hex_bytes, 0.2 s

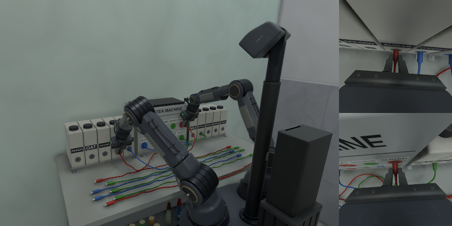R 112 465 1359, -26 87 42, 85 0 52, 14. L -273 559 1131, -25 87 43, 86 0 51, 14. Base. Camera 632, 1 27 96, 100 -3 0

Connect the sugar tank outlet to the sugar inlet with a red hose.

85A8058217FD8287FDFE5861801820812826811FFF7FC800801
